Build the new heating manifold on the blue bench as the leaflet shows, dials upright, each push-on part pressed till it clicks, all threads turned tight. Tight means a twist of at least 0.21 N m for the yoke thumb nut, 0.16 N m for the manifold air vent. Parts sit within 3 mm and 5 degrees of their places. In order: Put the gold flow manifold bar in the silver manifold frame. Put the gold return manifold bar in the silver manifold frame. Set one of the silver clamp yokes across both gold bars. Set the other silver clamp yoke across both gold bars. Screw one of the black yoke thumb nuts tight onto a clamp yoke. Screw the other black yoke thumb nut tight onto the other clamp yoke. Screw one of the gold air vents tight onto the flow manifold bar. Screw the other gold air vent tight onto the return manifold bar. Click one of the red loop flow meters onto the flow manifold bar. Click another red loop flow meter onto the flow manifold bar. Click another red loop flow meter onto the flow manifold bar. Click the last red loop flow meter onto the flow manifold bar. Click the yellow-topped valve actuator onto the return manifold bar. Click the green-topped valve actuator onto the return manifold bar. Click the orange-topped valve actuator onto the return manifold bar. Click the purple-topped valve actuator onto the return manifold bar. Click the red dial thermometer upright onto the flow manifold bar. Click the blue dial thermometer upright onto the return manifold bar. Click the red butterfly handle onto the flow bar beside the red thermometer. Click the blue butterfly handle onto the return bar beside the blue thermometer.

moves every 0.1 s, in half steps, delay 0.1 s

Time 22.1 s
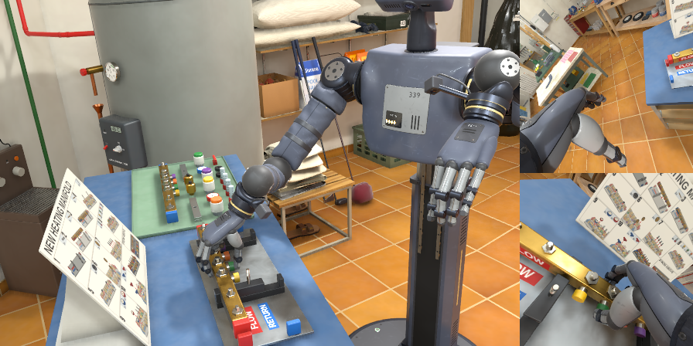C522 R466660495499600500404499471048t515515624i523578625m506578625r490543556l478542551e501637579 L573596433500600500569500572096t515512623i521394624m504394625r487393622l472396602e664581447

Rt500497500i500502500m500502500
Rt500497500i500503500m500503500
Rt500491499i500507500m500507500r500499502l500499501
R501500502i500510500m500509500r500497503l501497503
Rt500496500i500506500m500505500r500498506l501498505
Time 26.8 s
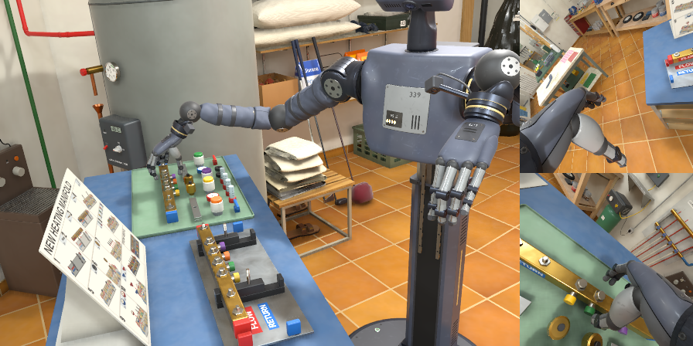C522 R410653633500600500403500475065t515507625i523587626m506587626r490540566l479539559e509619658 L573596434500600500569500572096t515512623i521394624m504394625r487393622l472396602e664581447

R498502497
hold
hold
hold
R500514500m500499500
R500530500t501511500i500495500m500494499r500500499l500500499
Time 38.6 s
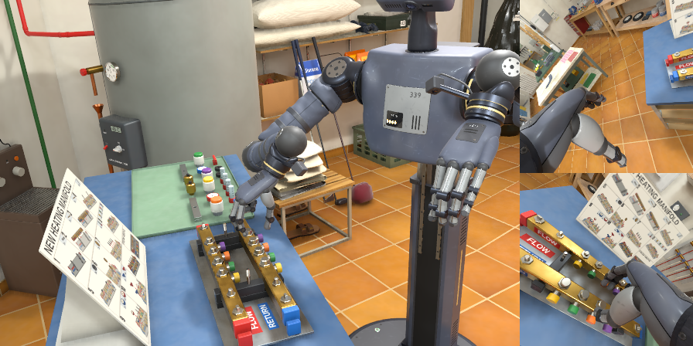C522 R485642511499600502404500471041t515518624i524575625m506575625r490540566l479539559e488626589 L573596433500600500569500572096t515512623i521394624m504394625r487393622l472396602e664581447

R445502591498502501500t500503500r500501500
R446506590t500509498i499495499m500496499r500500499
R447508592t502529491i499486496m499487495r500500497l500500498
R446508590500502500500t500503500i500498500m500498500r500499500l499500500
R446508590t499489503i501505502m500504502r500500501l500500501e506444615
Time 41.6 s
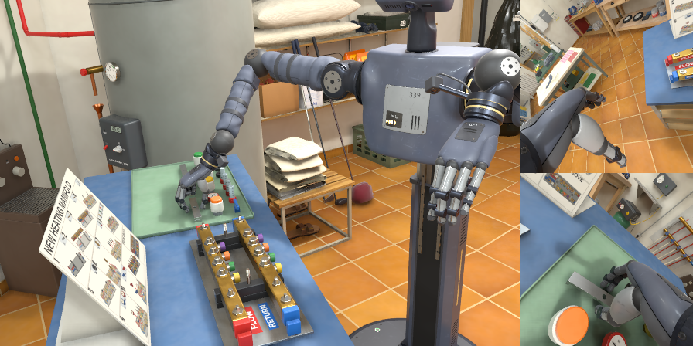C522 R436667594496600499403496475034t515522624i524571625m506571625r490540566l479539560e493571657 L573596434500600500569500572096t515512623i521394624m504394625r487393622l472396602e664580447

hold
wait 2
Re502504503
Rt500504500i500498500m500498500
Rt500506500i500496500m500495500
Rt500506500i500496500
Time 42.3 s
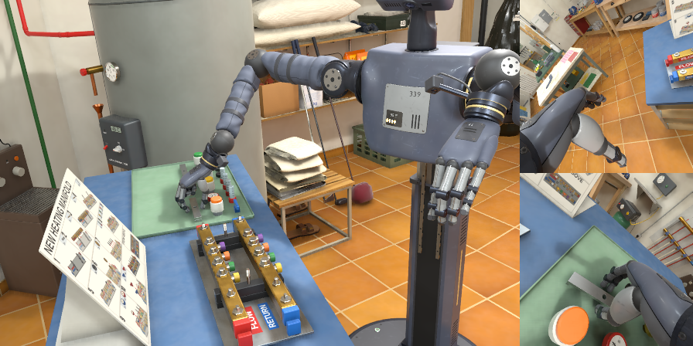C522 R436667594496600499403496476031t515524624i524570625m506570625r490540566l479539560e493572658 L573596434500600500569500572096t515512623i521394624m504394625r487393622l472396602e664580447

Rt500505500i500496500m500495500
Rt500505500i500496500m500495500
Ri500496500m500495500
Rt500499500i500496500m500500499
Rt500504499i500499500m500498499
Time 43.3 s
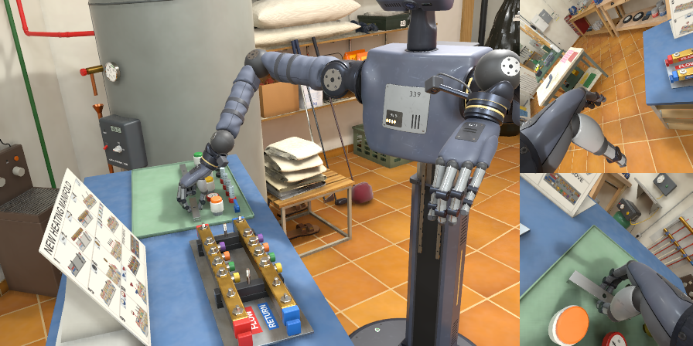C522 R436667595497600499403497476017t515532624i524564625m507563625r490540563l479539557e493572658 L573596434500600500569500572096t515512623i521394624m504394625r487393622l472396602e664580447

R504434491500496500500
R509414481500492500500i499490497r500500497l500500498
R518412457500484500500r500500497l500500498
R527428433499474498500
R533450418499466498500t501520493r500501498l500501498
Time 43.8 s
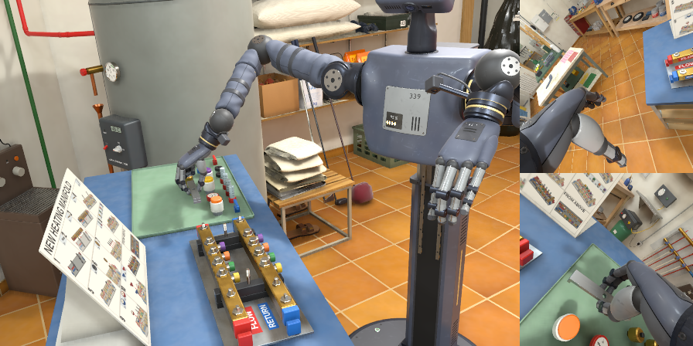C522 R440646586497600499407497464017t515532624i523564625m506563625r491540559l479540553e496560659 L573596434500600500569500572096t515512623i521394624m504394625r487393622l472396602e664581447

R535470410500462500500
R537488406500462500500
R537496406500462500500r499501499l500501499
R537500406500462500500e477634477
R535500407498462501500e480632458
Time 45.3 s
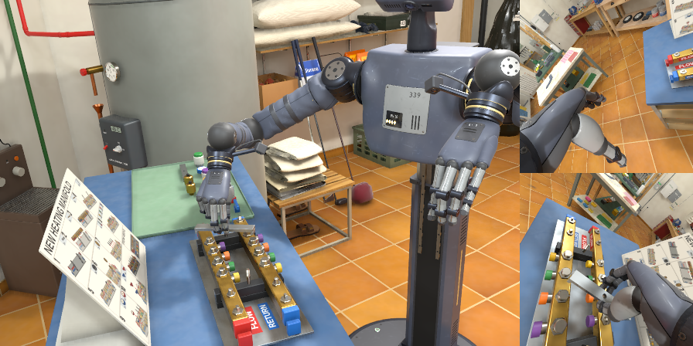C522 R469643511500600497484497401017t515532624i523564625m506563625r490542556l478541551e482617615 L573596434500600500569500572096t515512623i521394624m504394625r487393622l472396602e664580447

R538502408500464500500
R537502406500462500500
R535504410498464501500
R533506415498466501500
R527514435498474501500
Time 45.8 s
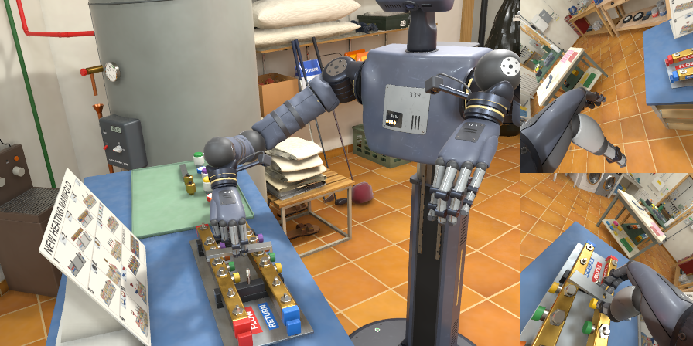C522 R479644486501600497519497402017t515532624i523564625m506563625r490542556l478541551e483619589 L573596433500600500569500572096t515512623i521394624m504394625r487393622l472396602e664580447

R516520460498484501500
R507516484
R501504497500498500500
hold
hold
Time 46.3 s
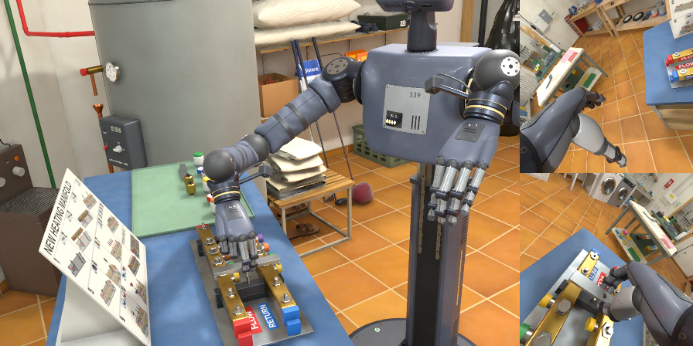C522 R482647479501600497529497404017t515532624i523564625m506563625r490542556l478541551e486618578 L573596434500600500569500572096t515512623i521394624m504394625r487393622l472396602e664580447

R503504501t500519493r500501499
R505508501500498500500
R504510502
R500508500
R500508500
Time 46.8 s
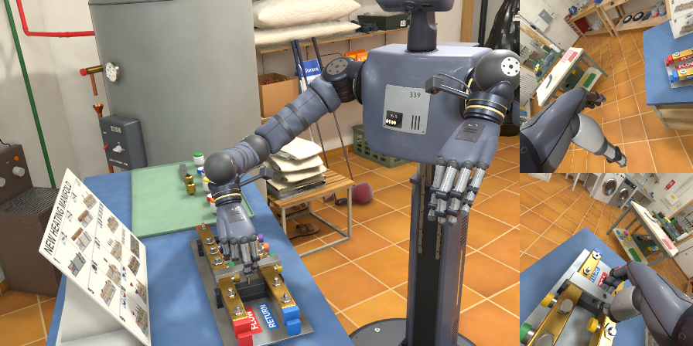C522 R482649479501600497530497405017t514531624i523563625m506563625r490543556l478541551e486619578 L573596434500600500569500572096t515512623i521394624m504394625r487393622l472396602e664580447

R500506500
R500504500
hold
hold
hold
R501504502
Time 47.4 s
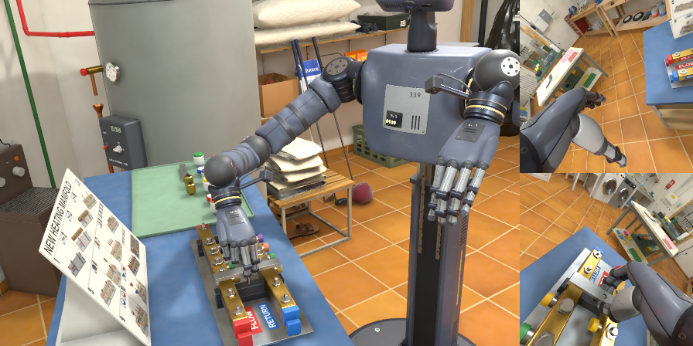C522 R482651479501600497530497405017t514531624i523563625m506563625r490543556l478541551e487620578 L573596434500600500569500572096t515512623i521394624m504394625r487393622l472396602e664580447

R501510502
R500514500
R500516500
R500514500
R500510500t502520494i499491497
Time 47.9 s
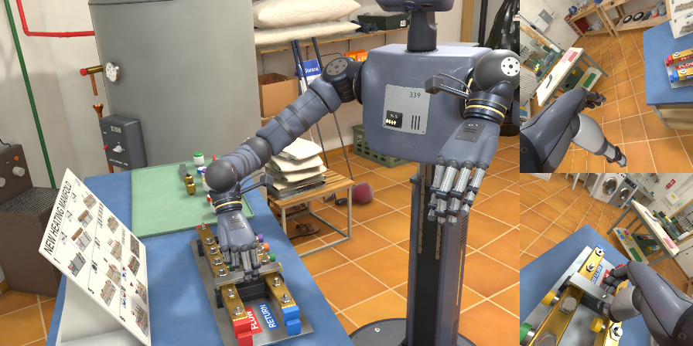C522 R482654479501600497530497405017t514531624i523563625m506563625r490543556l478541551e487621578 L573596434500600500569500572096t515512623i521394624m504394625r487393622l472396602e664580447

R500506500
R501506502
hold
hold
R500498500t502515495i499493498m500492497
Rt501505499i500498499m500497499
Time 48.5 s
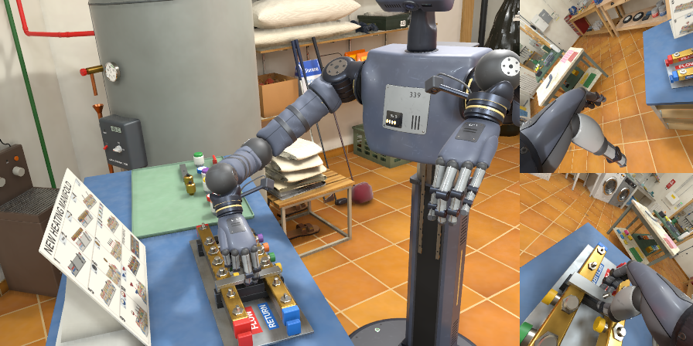C522 R482656479501600497530497405017t514531625i524563625m506563625r490543556l478541551e488622579 L573596434500600500569500572096t515512623i521394624m504394625r487393622l472396602e664580447

R500496500t500499500i500501500m500501500
R500494500t500498500i500502500m500502500
R499476503t500497500i500503500m500503500
R498456508t500497500i500504500m500504500
R489442532500508500500t500494500i500506500m500506500r500498504l500499502
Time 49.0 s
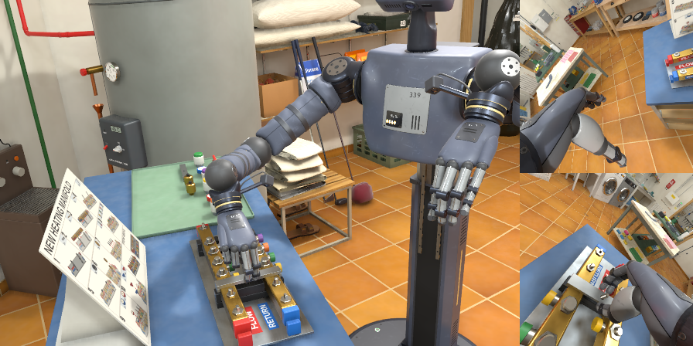C522 R482652479501600497530497405023t514528625i524566625m506566626r490543556l478541551e487621578 L573596434500600500569500572096t515512623i521394624m504394625r487393622l472396602e664580447

R479440559500514500500t501495500i500504501l500498505
R471456585500520500500i500502500r500498507l500499504
R468478598500524500500r500500504
R464494605500524500500r500500502l500500502
R463502603502524499500r500500502
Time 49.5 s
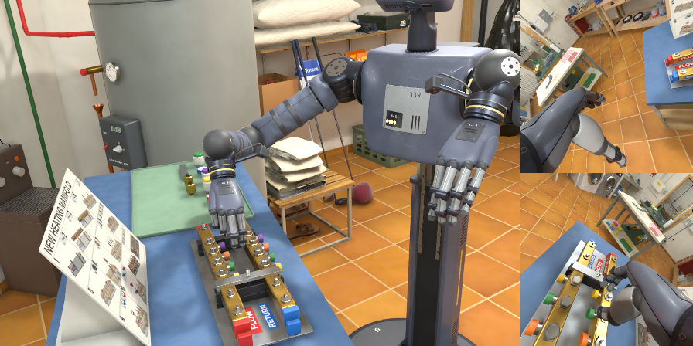C522 R475641499500600496514496401033t515523625i524570625m506571626r490541562l478540556e482618595 L573596434500600500570500572096t515512623i521394624m504394625r487393622l472396602e664580447

R465506602502524499500e500482609
R465506602500524500500r500500502l501500502
R465506602500524500500r500500502
R466508604502524499500
R464508605502524499500l500500501
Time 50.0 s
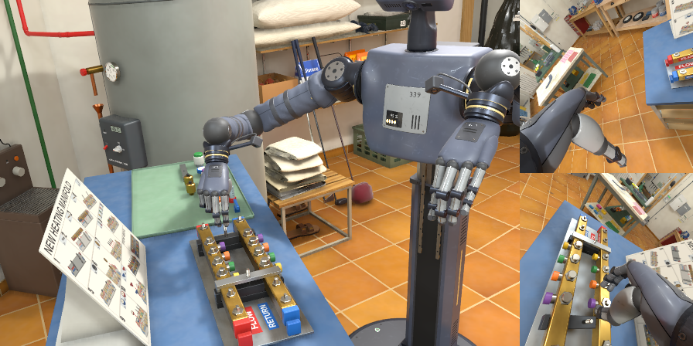C522 R466643527499600496491496400034t515522625i524570625m506571626r490541565l479540558e483613625 L573596434500600500569500572096t515512623i521394624m504394625r487393622l472396602e664580447

R463506603500524500500l500499501
R465506602500526500500
R466508604500526500500
R465508602499524498500
R467506601502524499500e523330535
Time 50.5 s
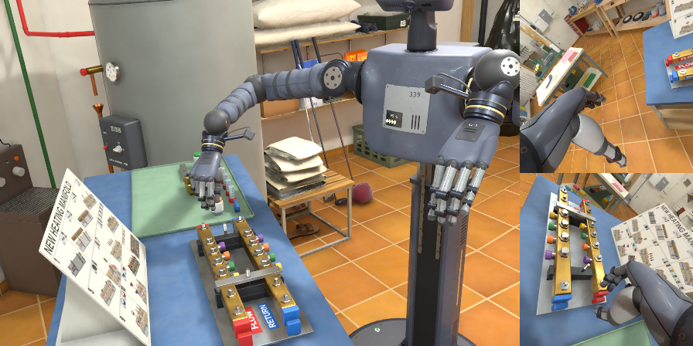C522 R456645555498600496468496405034t515522625i524570625m506571626r490541566l479539560e490591652 L573596434500600500569500572096t515512623i521394624m504394625r487393622l472396602e664580447

R464506600502524499500e525350515
R462504601500524500500e530386508
R460502605498526501500
R464506608500526500500
R463506606501524502500
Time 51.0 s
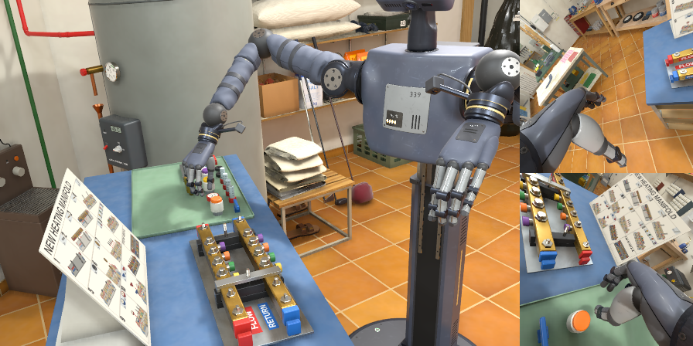C522 R446646586498600497445496417034t515522625i524570625m506571626r490541566l479539560e499554659 L573596434500600500569500572096t515512623i521394624m504394625r487393622l472396602e664580447

R463508603502524499500
R465508602502524499500
R466508604500524500500
R464506605500526500500
R464506605502526499500
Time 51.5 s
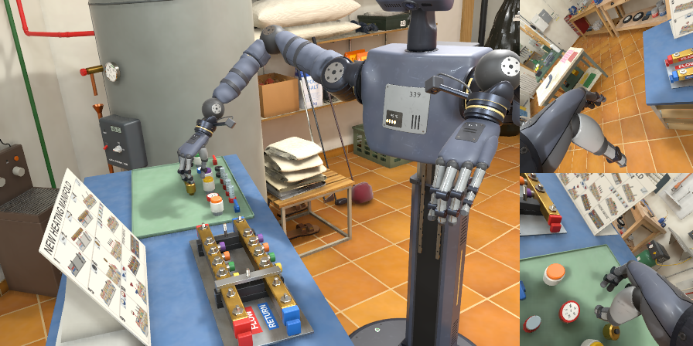C522 R437648611497600497429496430034t515522625i524570625m506571626r490541566l479539560e507554666 L573596434500600500569500572096t515512623i521394624m504394625r487393622l472396602e664580447

R466508604502524499500
R465508602500524500500
R463506603501524502500
R464506605503524501500
R465508602502526499500
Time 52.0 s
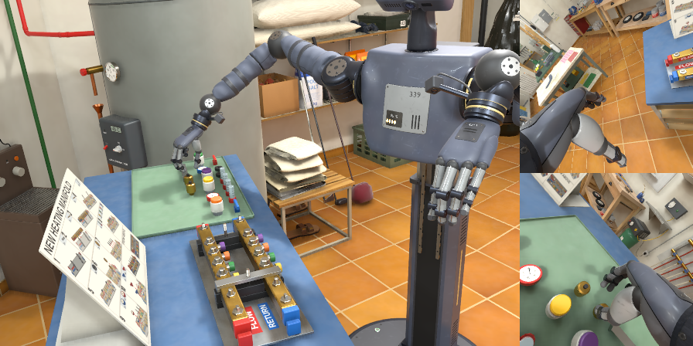C522 R426650642497600498413496450034t515522625i524570625m506571626r490541566l479539560e513561672 L573596434500600500569500572096t515512623i521394624m504394625r487393622l472396602e664580447

R466510599500526500500
R467512597500524500500
R469518593500522500500
R472528582501520502500
R476536570503516501500e484548496
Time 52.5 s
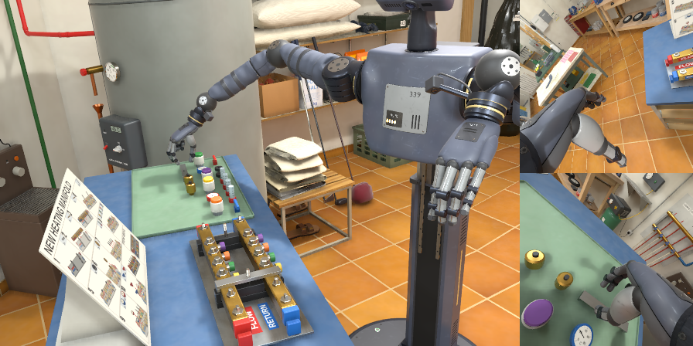C522 R419654666497600498405496469034t515522625i524570625m506571626r490541566l479539560e512567673 L573596434500600500569500572096t515512623i521394624m504394625r487393622l472396602e664580447

R484540544503510501500e489548497
R492538521500506500500e491536496
R498524508
hold
hold
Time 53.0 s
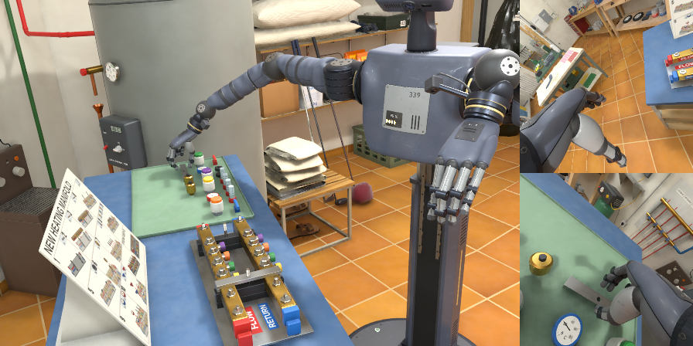C522 R415662674497600498403497476034t515522625i524570625m506571626r490541566l479539560e509578671 L573596434500600500569500572096t515512623i521394624m504394625r487393622l472396602e664580447

hold
R500510500
R500520500
R500524500e499518498 Le501500502
R500520500e499520498
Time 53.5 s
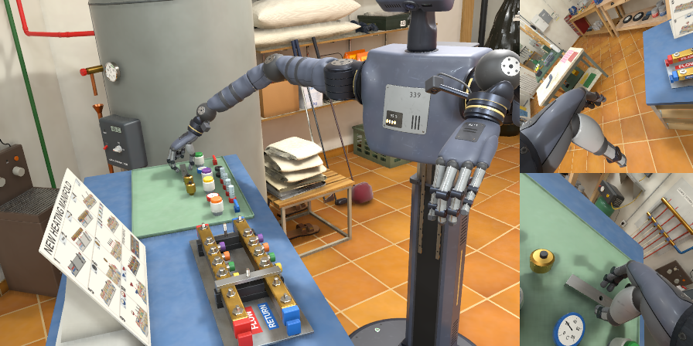C522 R416665674497600499403496476034t515522625i524570625m506571626r490541566l479539560e508579671 L573596434500600500569500572096t515512623i521394624m504394625r487393622l472396602e664580447

R502510499
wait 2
R500500500
hold
Rt500506499i500497500m501495499
Ri500496500
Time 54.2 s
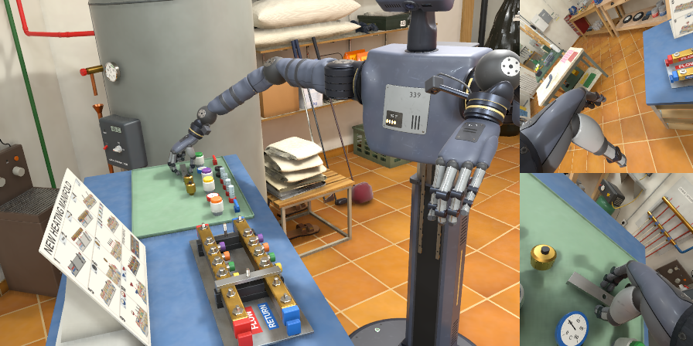C522 R416667674497600499403496476034t515522625i524570625m506571626r490541566l479539560e508581671 L573596434500600500569500572096t515512623i521394624m504394625r487393622l472396602e664580447

R500500500t500506500i500496500m500495500
Ri500496500m500496500
Rt500503500i500496500m500496500
Rt500504500i500496500m500495500
Rt500500499i500495500m499500500
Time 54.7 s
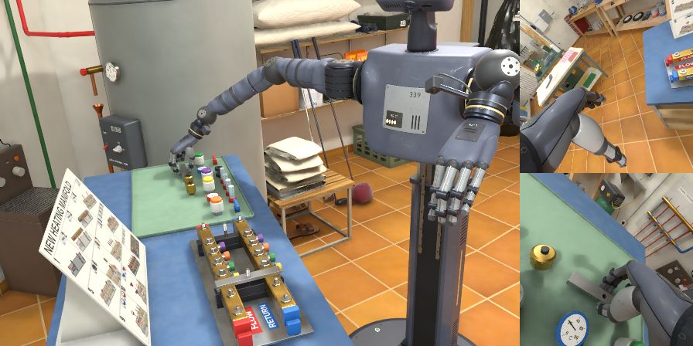C522 R416667674497600499403496476020t515529625i524564625m507564625r490541566l479539560e508581671 L573596434500600500569500572096t515512623i521394624m504394625r487393622l472396602e664580447

R501500502t500504499i500499500m500499499
Rt501513496i499496498m500495497r500500498l500501498
Rt502520494i498493497m500492497r500500497l501500497
R500496500t502520494i498492497m499491497l501501497
R500478500i499491497r500500497l501501497
R502456496500498500500r500500497
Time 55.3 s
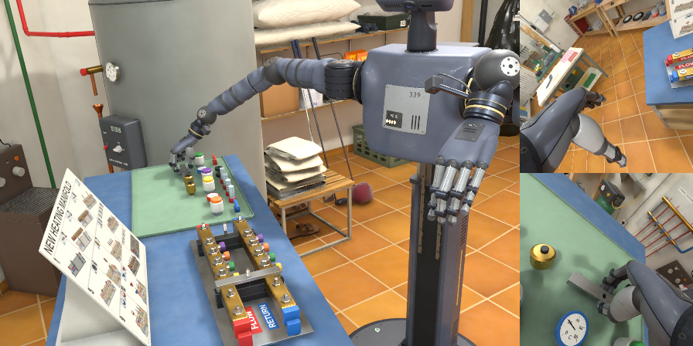C522 R416667674497600499403496476017t515531624i523563625m506563625r490541563l479539557e508581671 L573596434500600500569500572096t515512623i521394624m504394625r487393622l472396602e664580447

R508434482500494500500m500491496l500500498
R513418462500488500500r500500497l500500498
R522428436500478500500
R531448414500472500500r500501497l500501498
R535468402500468500500
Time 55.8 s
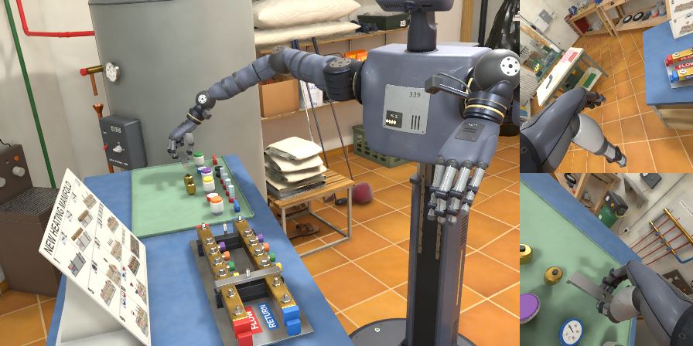C522 R419651666497600499406497466017t515531624i524563625m506563625r491541559l479540553e515572675 L573596434500600500569500572096t515512623i521394624m504394625r487393622l472396602e664580447

R537482397500466500500
R536492395498466501500r499501499l500501499
R537496397497466499500
R538496396499466498500
R538498396500464500500
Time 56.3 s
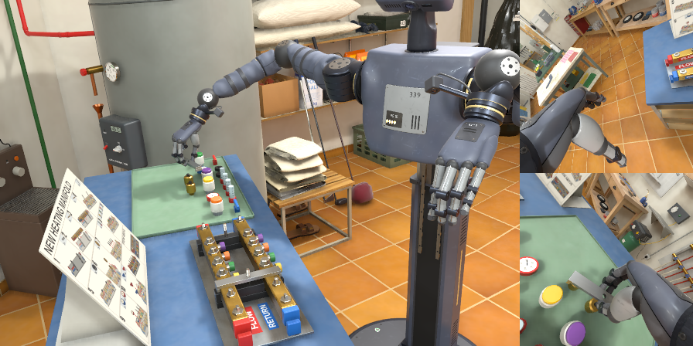C522 R428646639497600498421496439017t515531624i524563625m506563625r490542557l478542552e518569676 L573596434500600500569500572096t515512623i521394624m504394625r487393622l472396602e664580447

R538498396500464500500
R536496395499466498500
R536496395499466498500
R538496396498466501500
R537496397498466501500
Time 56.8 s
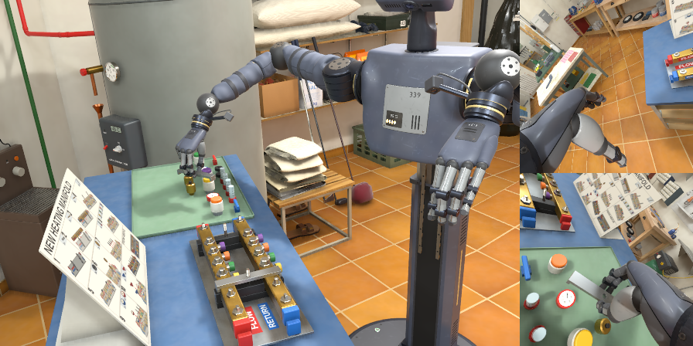C522 R438645610498600498445497417017t515531624i524563625m506563625r490542557l478542551e512570673 L573596434500600500569500572096t515512623i521394624m504394625r487393622l472396602e664580447

R537496397499466498500
R538496396499466498500
R536496395500466500500
R537496397500466500500
R537496397500466500500
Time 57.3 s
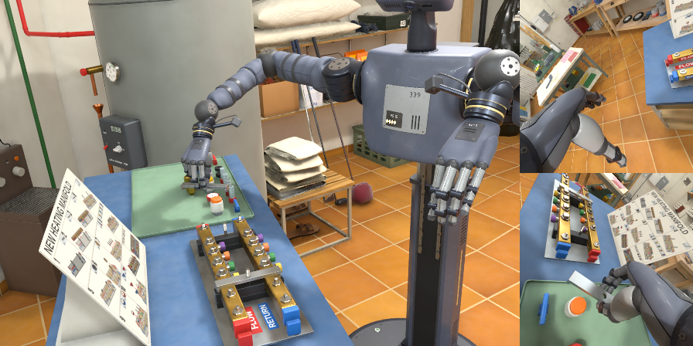C522 R448645582499600497474497403017t515531624i524563625m506563625r490542557l478542551e501574665 L573596434500600500569500572096t515512623i521394624m504394625r487393622l472396602e664580447

R538496396498466501500
R537496394497466499500
R537496397500466500500
R534498401500468500500
R533502403500468500500
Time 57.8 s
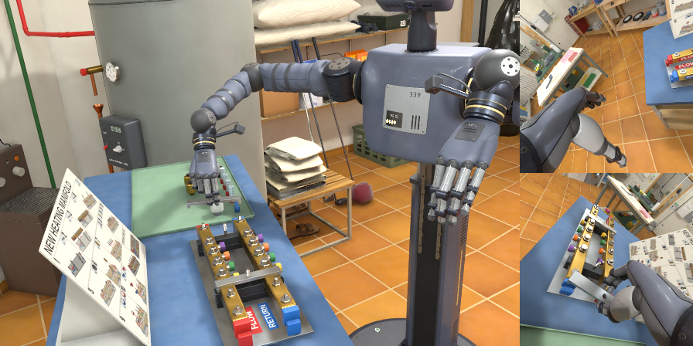C522 R458644554500600497506497400017t515531624i524563625m506563625r490542557l478542551e486582650 L573596434500600500569500572096t515512623i521394624m504394625r487393622l472396602e664580447

R531506412498470501500e461522423
R523512437498480501500
R514518464500488500500
R506512487
R501504497
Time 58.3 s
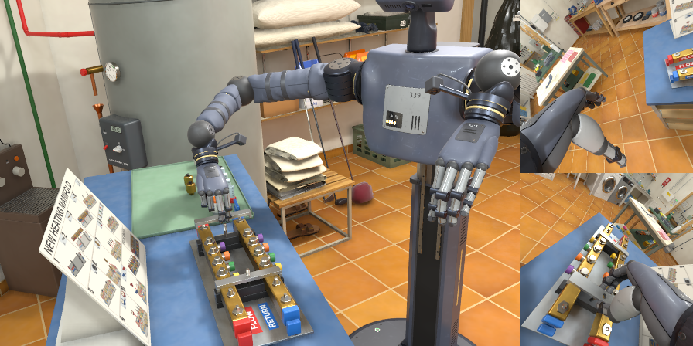C522 R465647533501600497529497404017t515531624i524563625m506563625r490542557l478542551e478588632 L573596433500600500569500572096t515512623i521394624m504394625r487393622l472396602e664580447

hold
hold
R503502501503502501500
R504506502
R504508502503500501500
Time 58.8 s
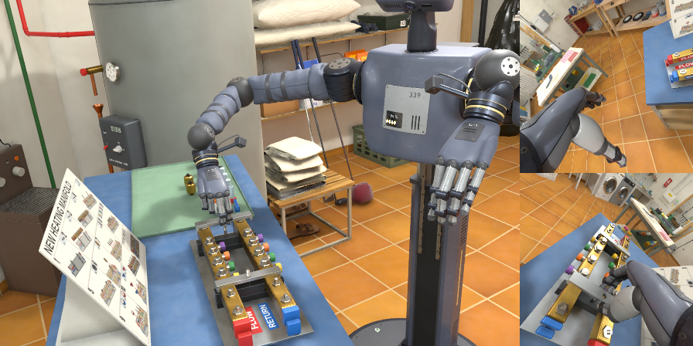C522 R465648534501600498528497404017t515531624i524563625m506563625r490542557l478542551e477588632 L573596434500600500569500572096t515512623i521394624m504394625r487393622l472396602e664580447

R501510502
R502510499
R500508500
hold
hold
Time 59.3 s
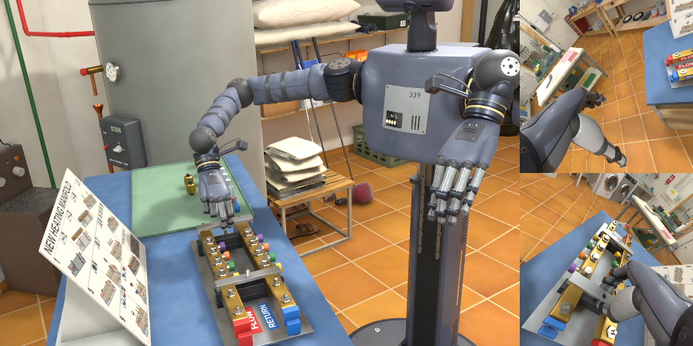C522 R466650534501600499528499404017t515531624i524563625m506563625r490542557l478542551e477589631 L573596434500600500569500572096t515512623i521394624m504394625r487393622l472396602e664580447

hold
R500504500
R500510500
R503514501
R502514499
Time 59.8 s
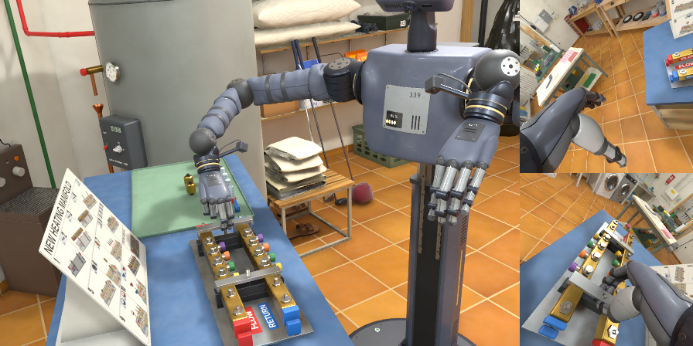C522 R466652534501600499528499404017t515531624i524563625m506563625r490542557l478542551e477590631 L573596434500600500569500572096t515512623i521394624m504394625r487393622l472396602e664580447

R500514500
R501512502
R501508502
R500506500
hold
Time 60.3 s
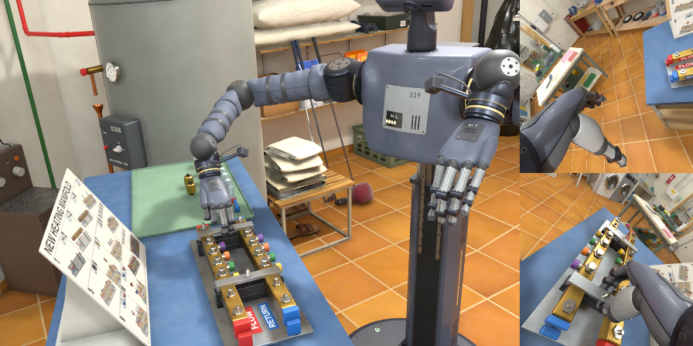C522 R466655534501600499528499404017t515531624i524563625m506563625r490542557l478542551e477591631 L573596434500600500569500572096t515512623i521394624m504394625r487393622l472396602e664580447

hold
hold
R502496499t501509497i499496499m500495498
Rt499500500i500499500m500499500
R500496500t500499500i500502500m500501500
R501494502t500498500i500503500m500503500
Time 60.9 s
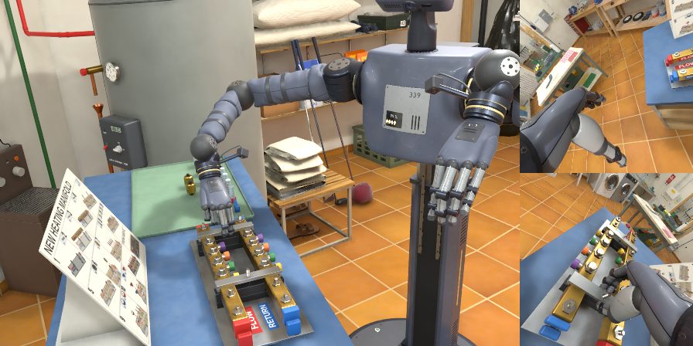C522 R466655534501600499528499404019t515530624i524563625m506563625r490542557l478542551e477591631 L573596434500600500569500572096t515512623i521394624m504394625r487393622l472396602e664580447

R501474502t500497500i500504500m500504500
R500454507500502500500t500492500i500508500m500508500r500500502l500499501
R495442535500512500500t500491500i500509500m500509500r500500504
R492442565500522500500m500507500r500499503l501497504
R490456589500532500500r500497504l501498506
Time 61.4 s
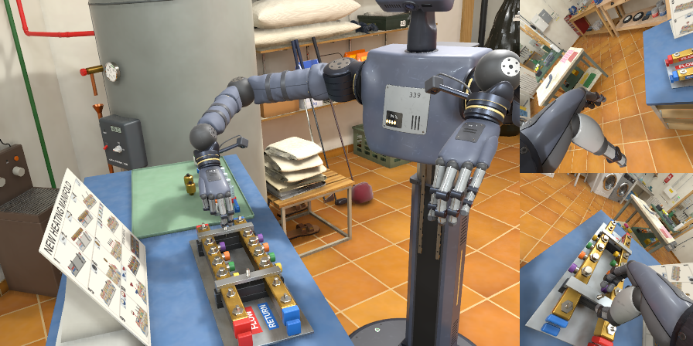C522 R465647537500600499525499403035t515522624i524572625m506572625r490542559l478541552e479588635 L573596433500600500569500572096t515512623i521394624m504394625r487393622l472396602e664580447

R488476605500536500500r500498504
R486492610500538500500
R487500608500538500500r500500502l500500502
R487504608500538500500r500500502
R488504609500538500500e576466566
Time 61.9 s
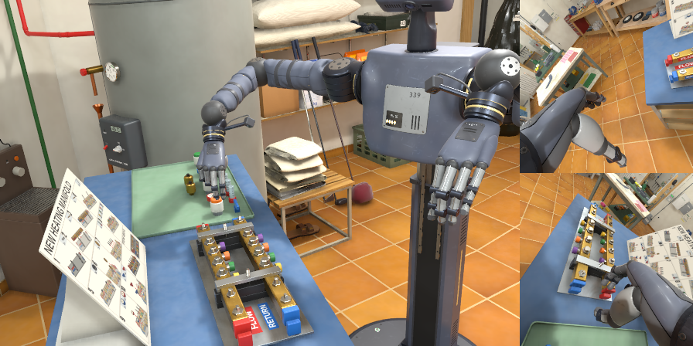C522 R462641564499600498492498400041t515519624i524575625m506575625r490540564l479539558e494577660 L573596434500600500570500572096t515512623i521394624m504394625r487393622l472396602e664580447

R488504609500538500500r500501502
R485504609500538500500
R485506609500538500500
R487506608500536500500
R488504609500536500500
